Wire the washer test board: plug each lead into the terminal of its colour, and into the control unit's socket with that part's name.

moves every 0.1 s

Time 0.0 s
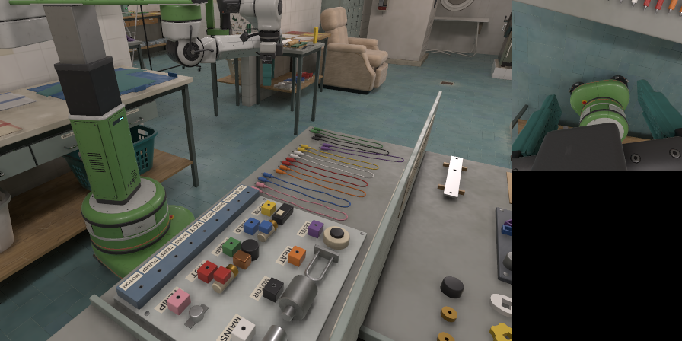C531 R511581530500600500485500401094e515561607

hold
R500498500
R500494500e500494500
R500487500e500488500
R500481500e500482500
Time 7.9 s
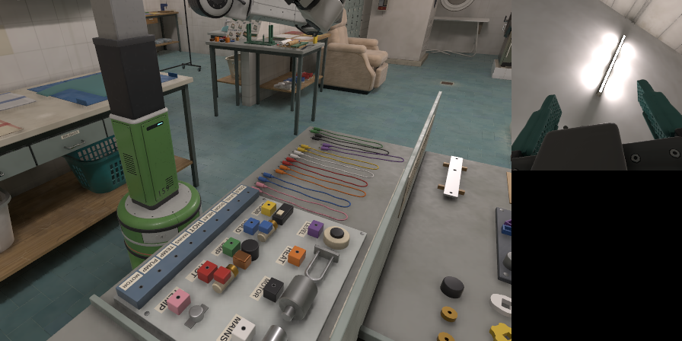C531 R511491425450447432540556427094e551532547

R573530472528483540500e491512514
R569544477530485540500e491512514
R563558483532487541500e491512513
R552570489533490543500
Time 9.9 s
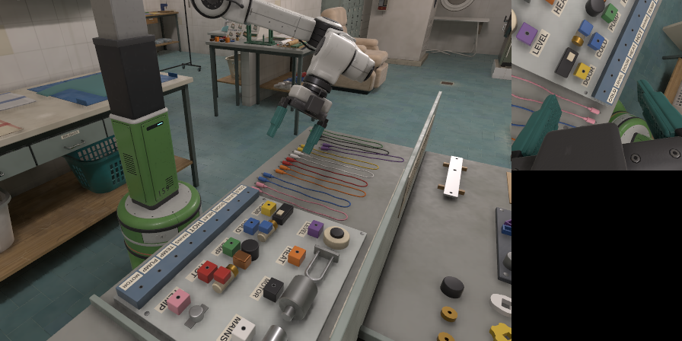C531 R518591423456585471414451485094e555542522

R484510515527489507500e502499476
R486508515526489504500e501499477
R488506515524490502500e500500479
R490504514523491501500e500500480
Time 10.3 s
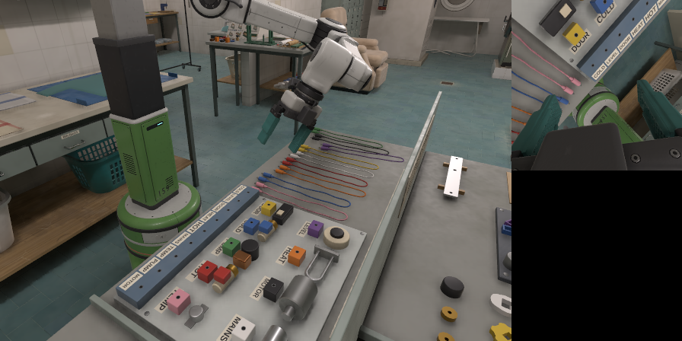C531 R512595429452588496423456454094e555542513

R491503513521492500500e500499481
R492501512520492499500e499500481
R493500511518493498500e499500483
R494499510517494497500e499500485
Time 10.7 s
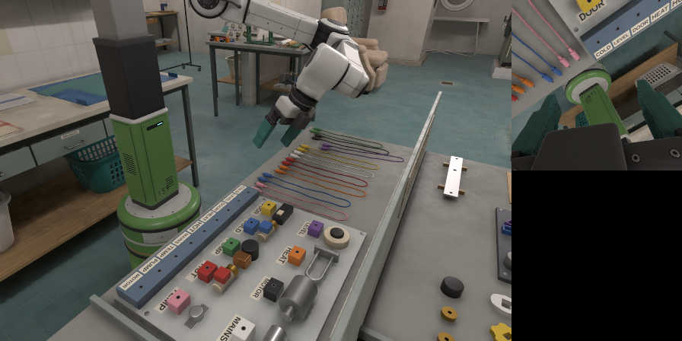C531 R508596434452586516429473435094e555542505

R496499509515495497500e498501486
R496498508513495497500
R496498507511496497500
R498498506509497497500
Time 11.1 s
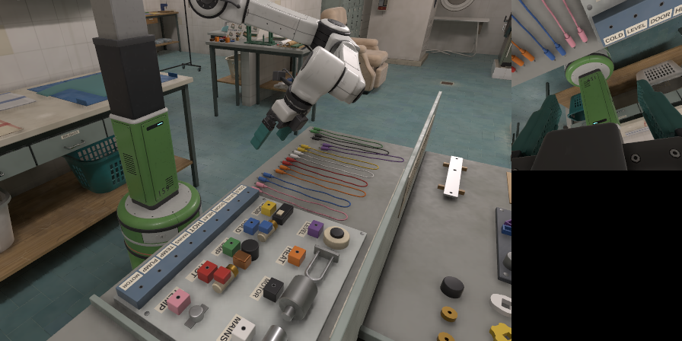C531 R507595438455584530433490426094e554542500

R499499504508497498500e498503493
R499499504506498498500
R498499503504499499500
R499499502503499499500
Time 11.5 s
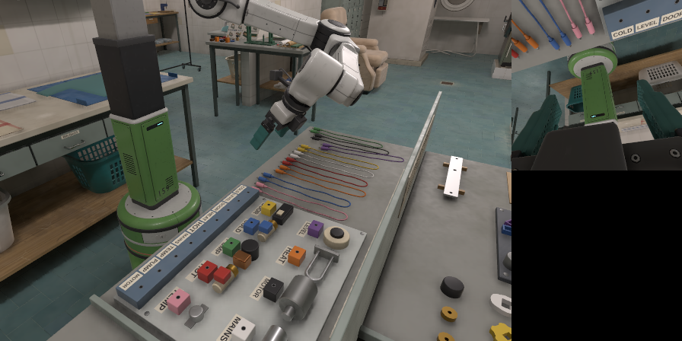C531 R506595440456582536435499424094e554542498

hold
hold
R500504500500500500460
R500510500500500500460
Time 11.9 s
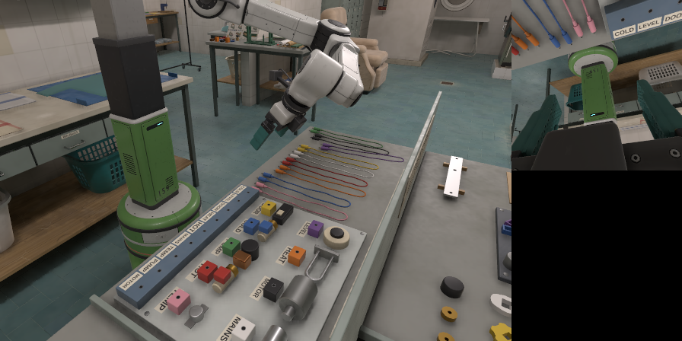C531 R506595440456582537436500423094e554542497

R500522500499499500460
R500533500499497500500
R500543500500494500500
R501546499500492500460e492522506
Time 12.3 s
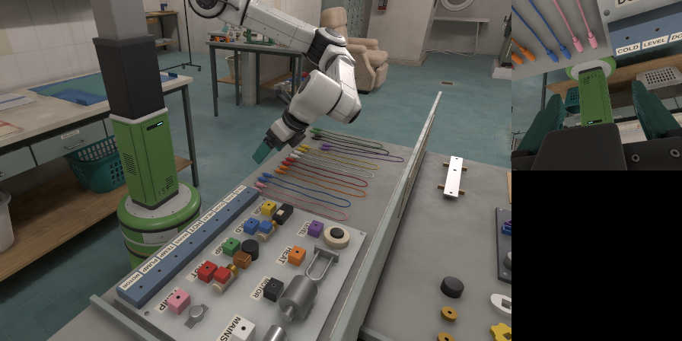C531 R506608440454582535439500420078e551549499

R502542500500493500460
R502534500499495500460
R501523500499497500462
R501513500
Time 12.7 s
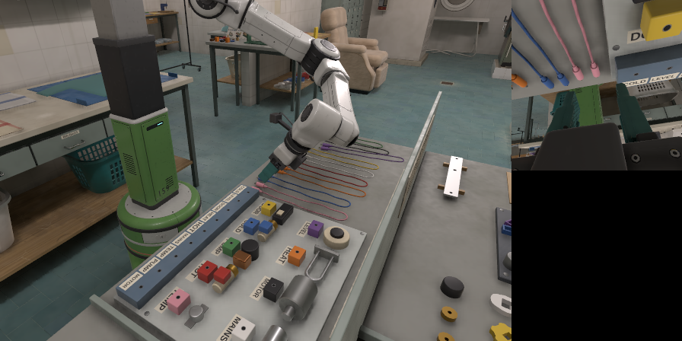C531 R507623440451582531446499416042e548557501

R500505500
R500501500
hold
hold
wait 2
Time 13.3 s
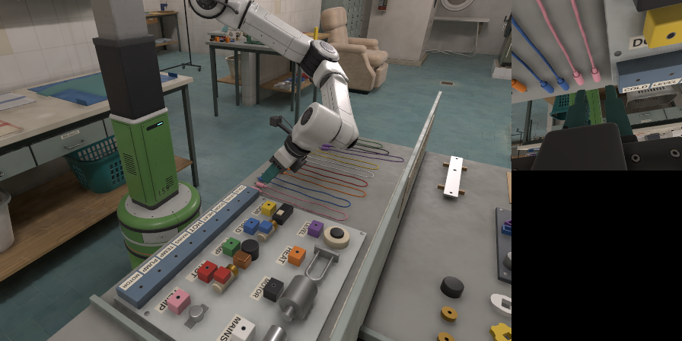C531 R507624440451582530446499416022e548557501

hold
R499499500
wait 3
R498503502501500501497
R494507504502500502500
R489514508504500505500
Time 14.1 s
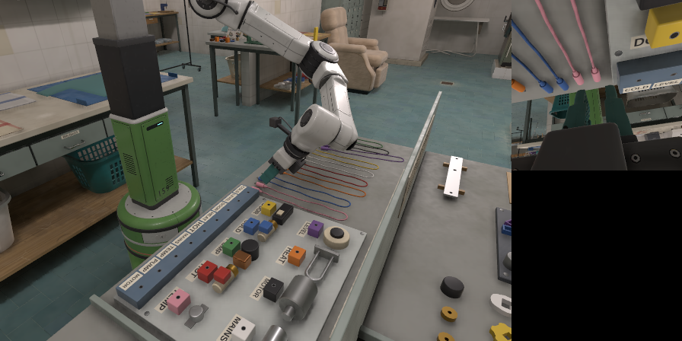C531 R506626440450581532446500416022e547558501

R484520511505500507500
R484525511505500506500
R487524509503500505500e490514499
R492518506
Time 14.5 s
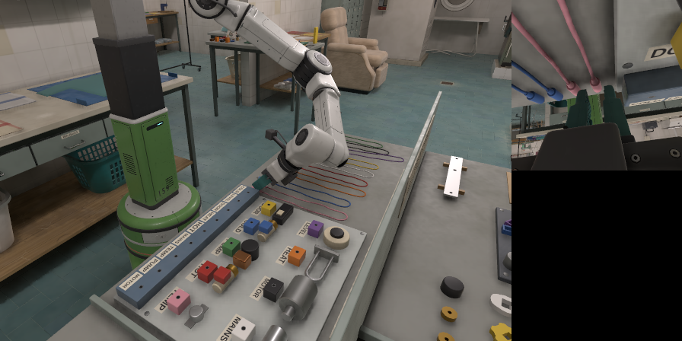C531 R500635444443574537446500416019e543565501

R496510503
R499504501
R500501500501500500500
hold
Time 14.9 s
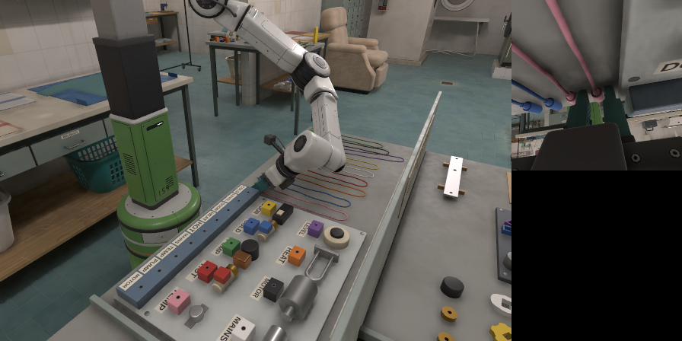C531 R499638445443573537446500416019e542567501

R500500500500500500481
hold
hold
hold
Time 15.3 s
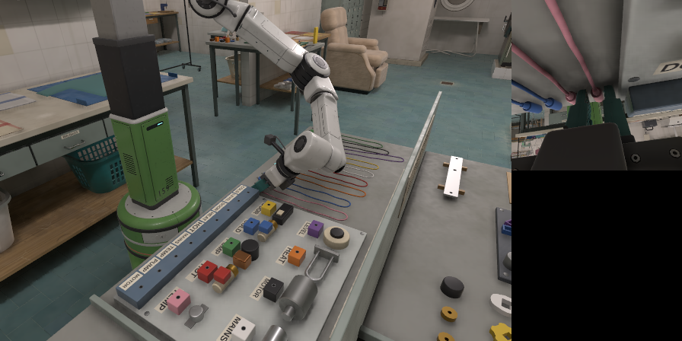C531 R499638445443573537446500416019e542567501

hold
hold
hold
hold
R500495500
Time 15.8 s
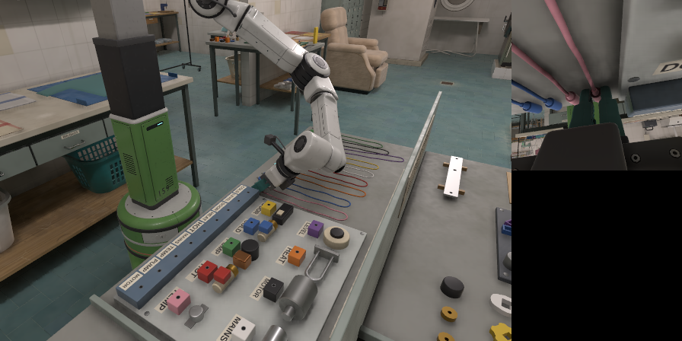C531 R499638445443573537446500416012e542567501

R499489500500500499500
R499480498498500497500
R499472497496501494500
R500467495494503491500e515477503
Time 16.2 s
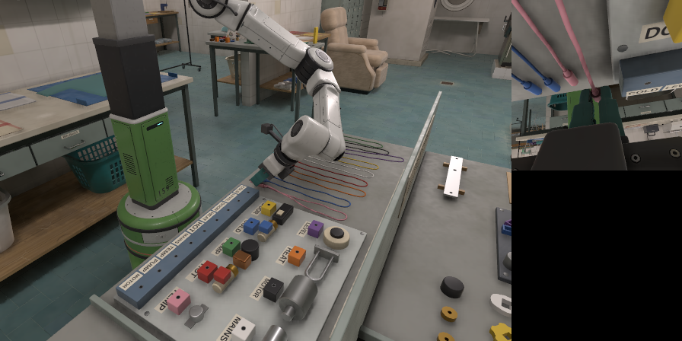C531 R499628444448578534445500416012e545563502

R499465493492504488500
R495468488490504486500
R491472482489504485500
R486480476489504486500
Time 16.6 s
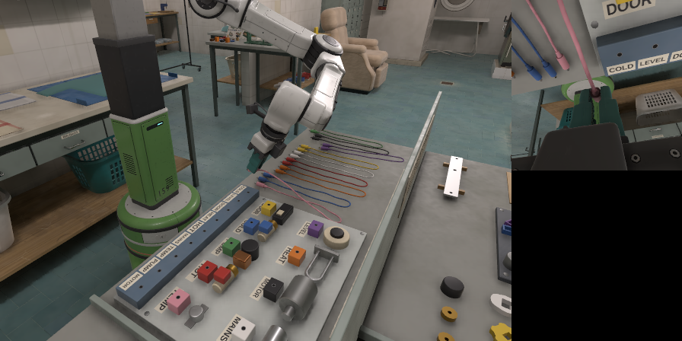C531 R496616438467591525440500420012e550553499

R483487471489504486500
R481494469489504486500e496486462
R481497467489504486500e493486459
R480499467488504486500
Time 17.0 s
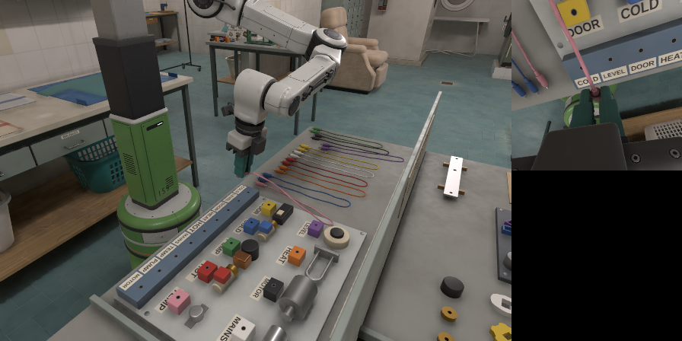C531 R489614425488599511436501423012e549547484

R480500467488504486500
R480500466487504486500
R480500466487503486500e481491458
R480499466487504486500e478490458
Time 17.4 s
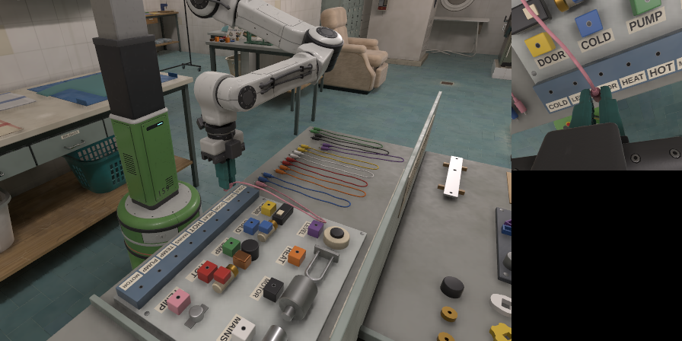C531 R480614411508599493432500427012e542544467

R480499466487504487500e475492460
R480498466487504487500e473493462
R479498466487504487500e470494463
R479498466487504487500e468494465
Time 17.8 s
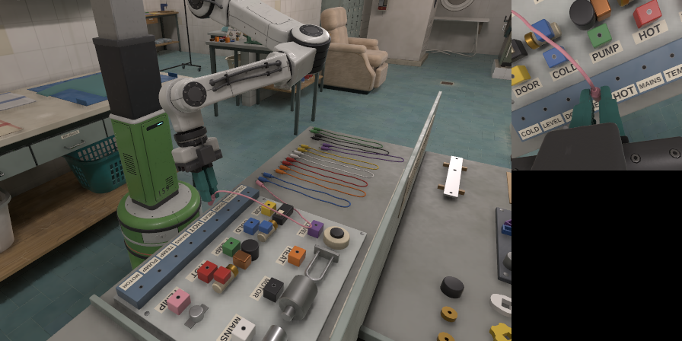C531 R472613397525593474428500431012e530541451

R479498467486504487500e466496468
R479499466486504488500e465497471
R479500467486504488500e463499473
R480503467486504488500e463501476
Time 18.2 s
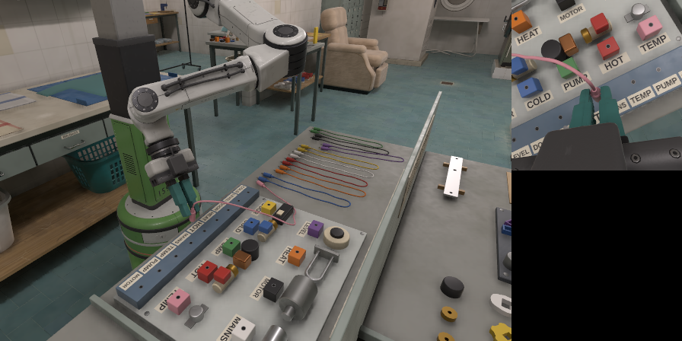C531 R463613382539580455424500435012e516539438

R480507470487504489500e463505480
R482511474490503492500e467509486
R486514480493502494500e474509491
R491512488496502497500e483507495
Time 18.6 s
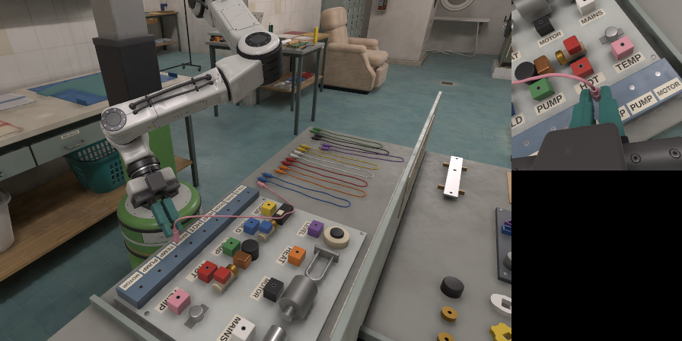C531 R456618372546569444422501438012e502542432

R495509494498501499500
hold
hold
R500500500
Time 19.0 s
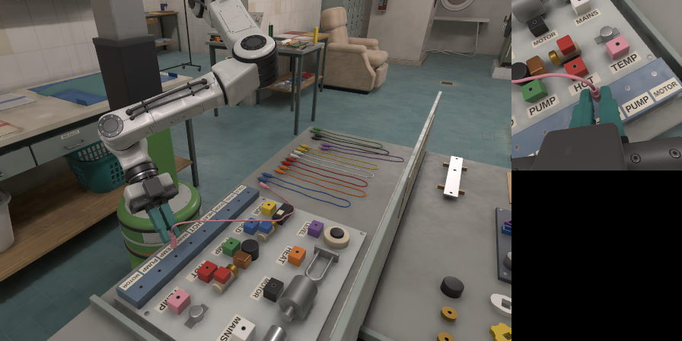C531 R456620371545568443422500438012e500544431

hold
hold
hold
R499506500
R499512500
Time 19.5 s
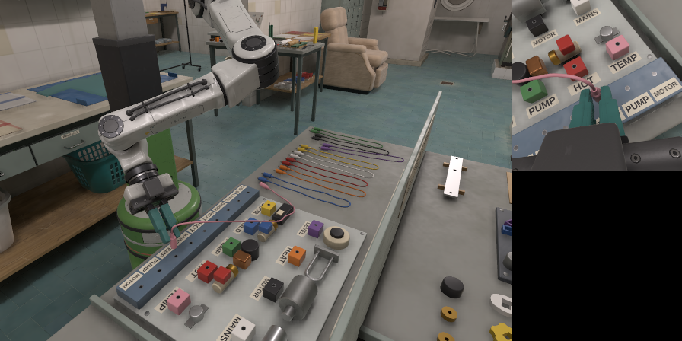C531 R456621371546568443422500438011e499544431

R499514501
R500511501
R500509501
R500508501
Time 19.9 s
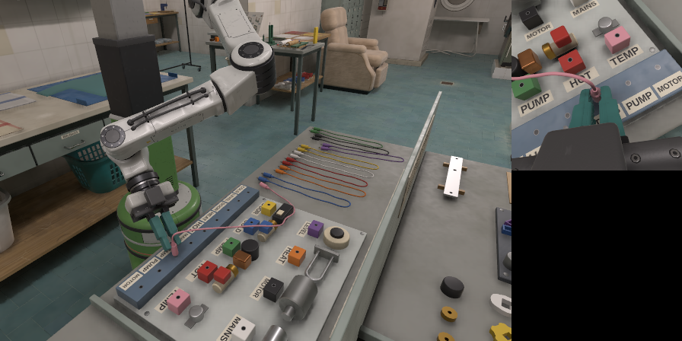C531 R455626371546568443422500438012e498547432

R500509501
R500510501e497502500
R500510502
R500509502
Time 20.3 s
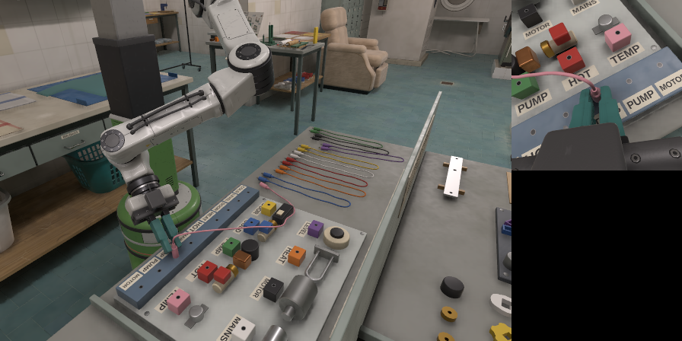C531 R455627372546567442422500438012e497548432

R500509502
hold
hold
R499503501
R499499501
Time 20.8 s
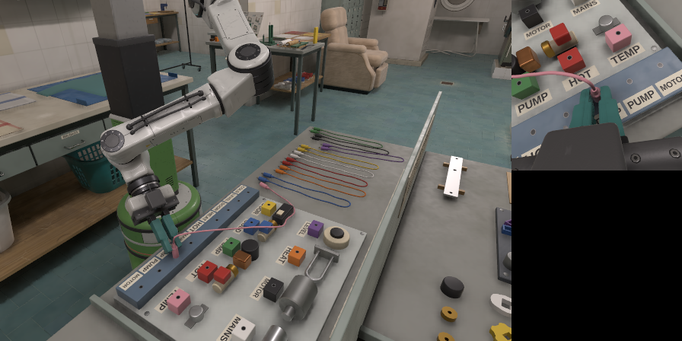C531 R455627372546567442422500438011e497548432

R499498501
hold
hold
R500500500
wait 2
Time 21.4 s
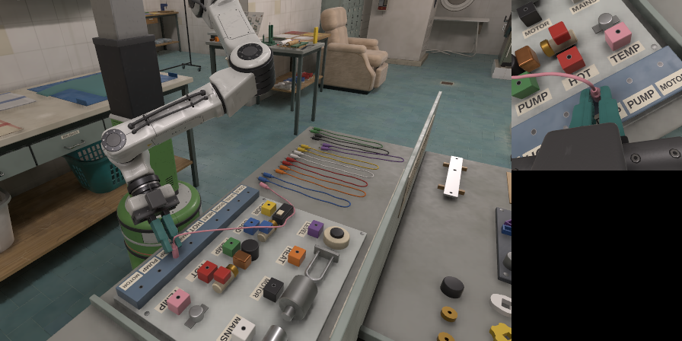C531 R455627372546568443422500438011e498548432

hold
R500500500500500500511
hold
hold
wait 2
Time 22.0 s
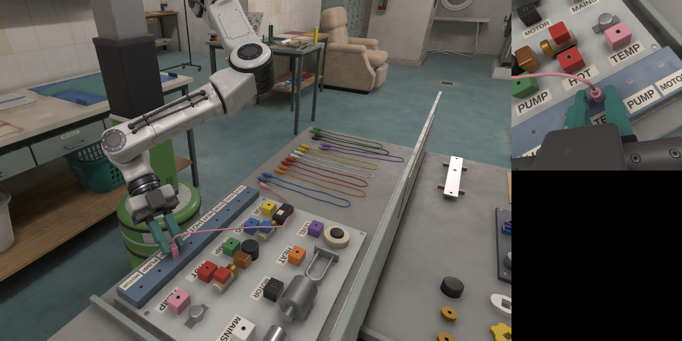C531 R456627372546568443422500438022e498548432

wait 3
R498494503
R496488507
R495477512503500502500
R496469515506500504500e515482499
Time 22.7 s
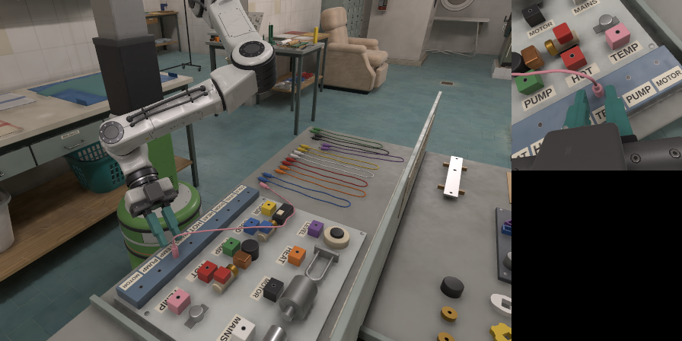C531 R454622374545570444421500438022e499546432

R502461518510500507500e526477503
R508460521513500510500e535477509
R519466526515500512500e544481518
R527475531516500512500e548487526
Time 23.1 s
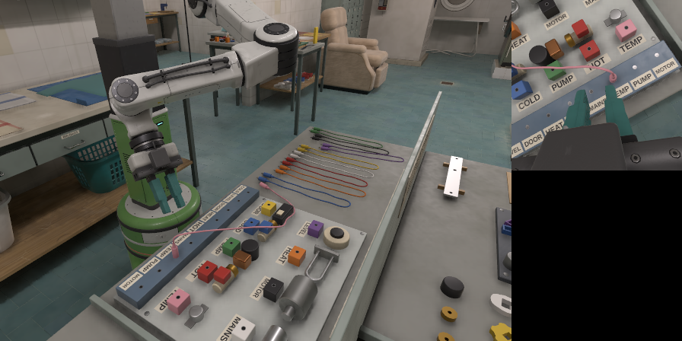C531 R457607383534583456421500438022e513537436

R534486536516500513500e550495535
R536494539516499513500e549500541
R538499541516499513500e545503545
R538501541517500513500e541504548
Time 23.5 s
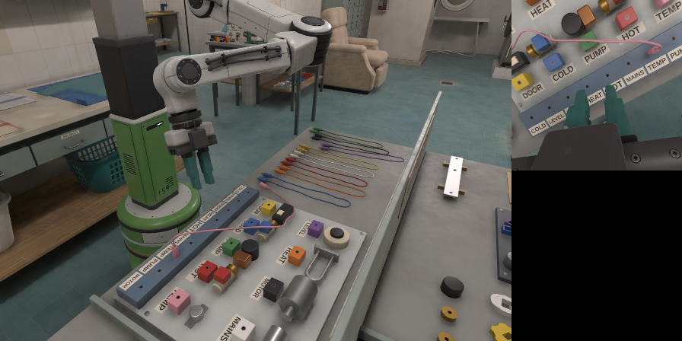C531 R472603399518595477422500438022e533536452

R538502541517500513500e537505550
R537501541516500512500e532504550
R537501542516500512500e527505550
R537500541516500513500e523503549
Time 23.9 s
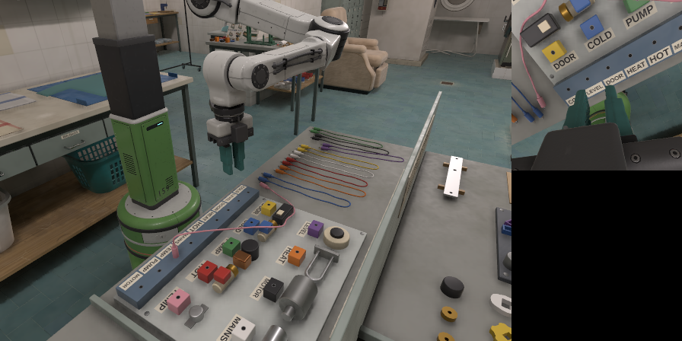C531 R487604416501600499421500438022e547538473

R538501541516500513500
R537502540516500512500
R534510538517500512500
R531518534516500512500
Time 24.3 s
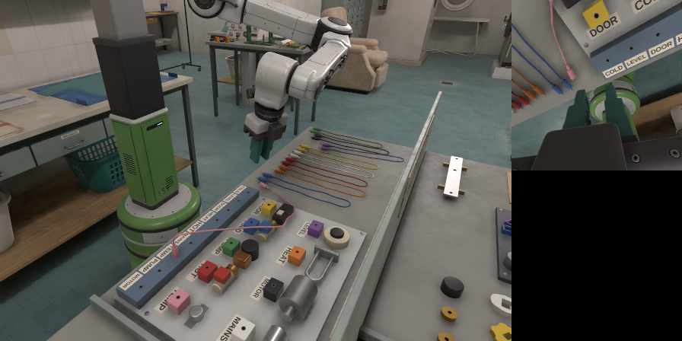C531 R503605432483596522421500438022e553541491

R524529528516500512500
R516537521515500511500e493520503
R509539514513501509500e491520494
R505535508509501507500e491517492
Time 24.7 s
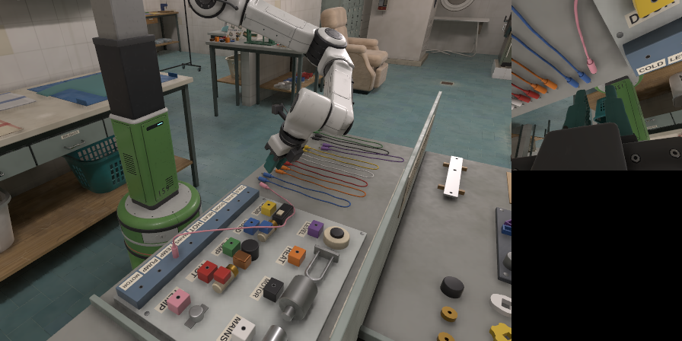C531 R510619442468585541421500438022e551549494

R502525504505500504500e492515494
R501514501e496507498
Re498503499
R500501500
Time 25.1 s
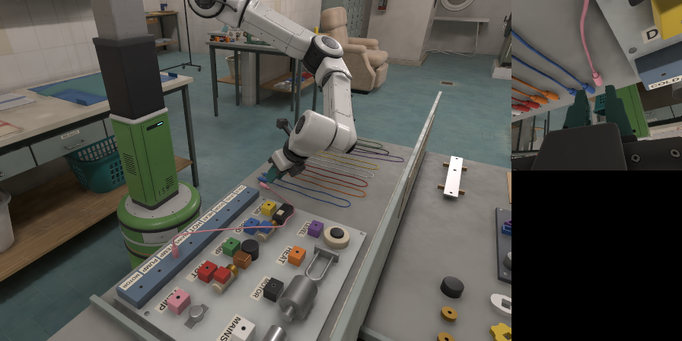C531 R511627443464582545421500438022e549553493

hold
hold
hold
R497502502501499501500
R495506506503498502500
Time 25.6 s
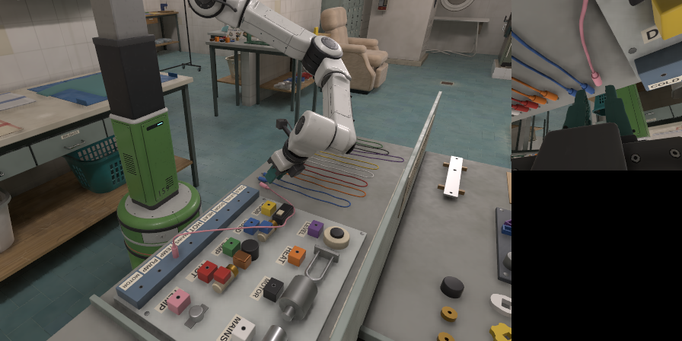C531 R510627443463581546422500438022e548553493

R491512511505496503500
R489516514506495504500
R488519514505495505500
R490520512504496504500
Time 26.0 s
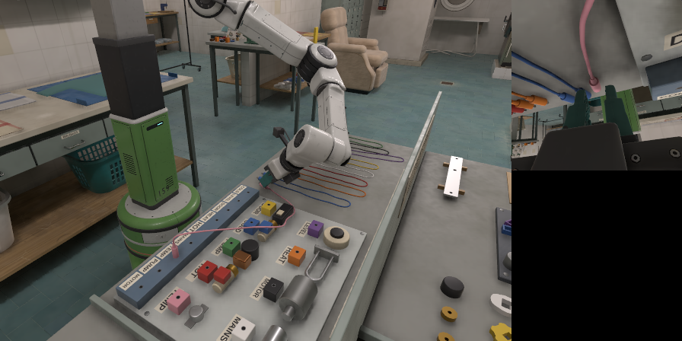C531 R506634449456575549426500433022e546559495

R494516508
R497510503
R499504501
hold
R500501500500500500478
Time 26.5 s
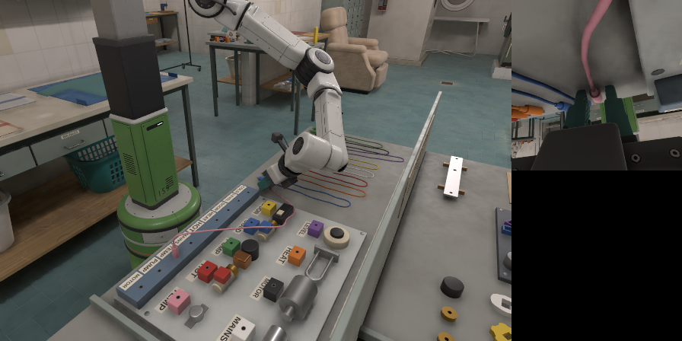C531 R505638450454574549427500432022e544562496

hold
hold
hold
hold
R500501501
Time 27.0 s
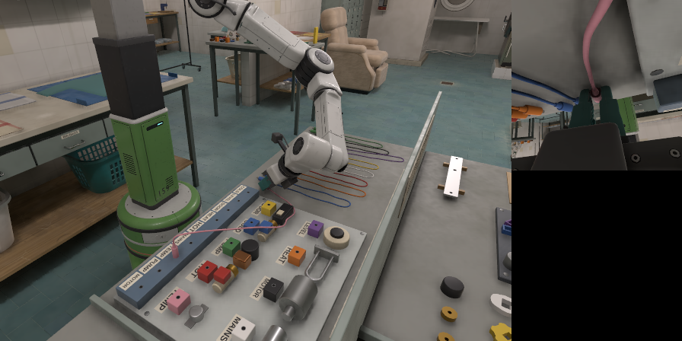C531 R505638450454574549427500432012e544562496

hold
hold
R500496501
R500490500499500499500e506492501
R500476498497500497500
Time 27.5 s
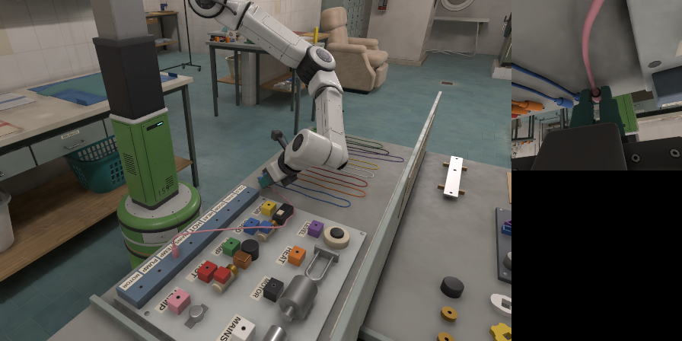C531 R505635450455575548427500432012e545561497

R500465497495501495500
R500455495492501492500
R499451492489501490500
R496451485487501489500e514468502
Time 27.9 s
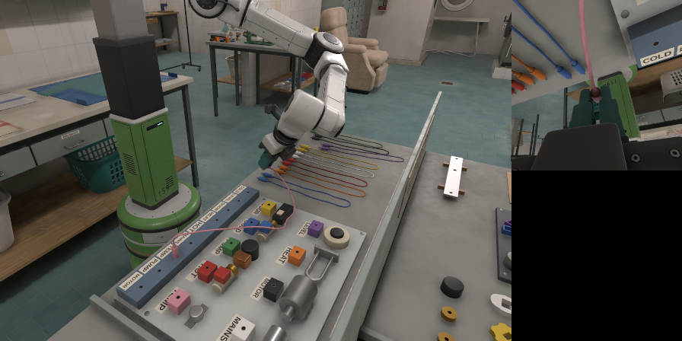C531 R505616447466586538426500433012e551552501

R492457477487501488500e510470489
R486468466487501488500e504477475
R482479457487501488500e498484464
R479489451486501488500e493488457
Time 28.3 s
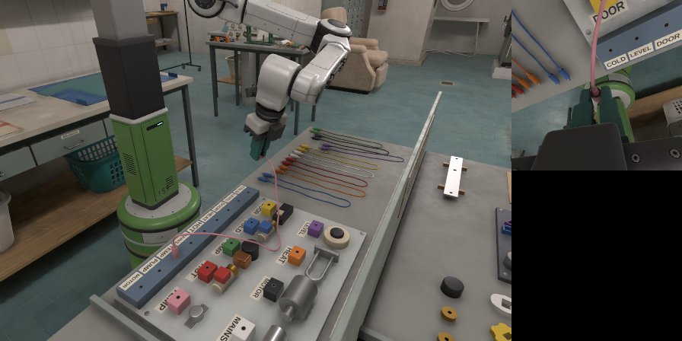C531 R499604432483596521425501434012e553541492

R478496448486501488500e489491454
R478499447486501489500e485492453
R478500447486501488500e481493453
R477500447485501488500e478492454
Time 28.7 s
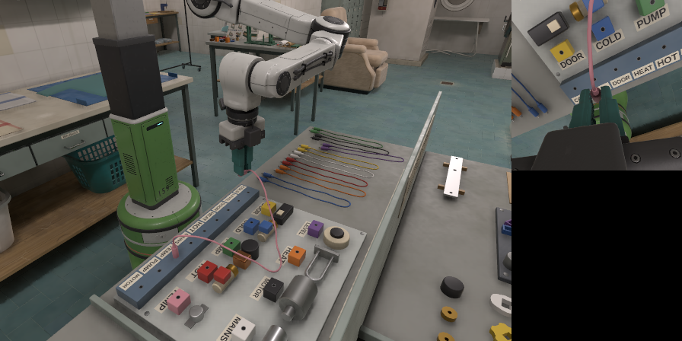C531 R489604410500600502424501435012e547538472

R477500447485501488500e476490455
R478500447485501488500
R478499447486501488500
R478499447486501488500e466492459
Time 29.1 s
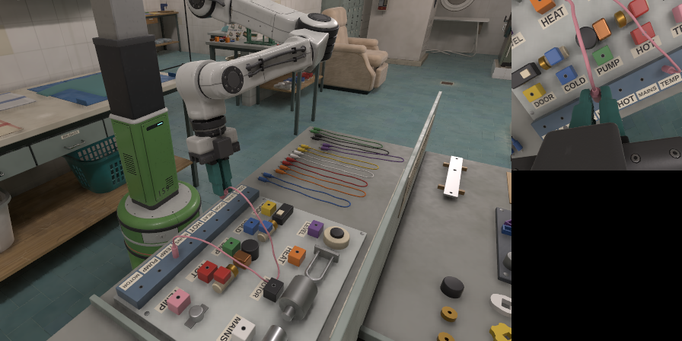C531 R480604388516597482423501436012e535535453

R478499447485501488500e464493462
R478499447485501488500e461494464
R478499447485501488500e459495467
R479502448485501488500e456499470
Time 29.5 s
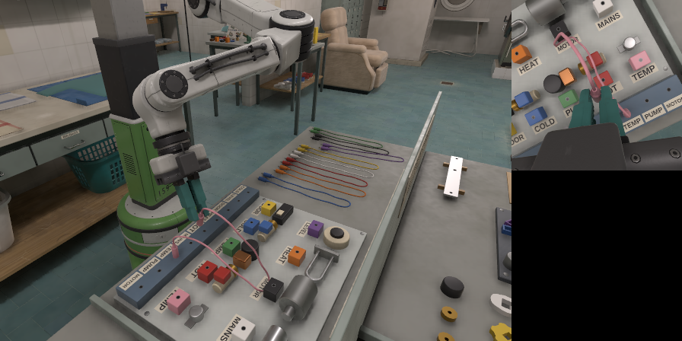C531 R470603366531587462423500437012e519532438

R480508451486501488500e454505474
R482519457486501488500e454511479
R486528464487501489500e456516484
R491532474489501492500
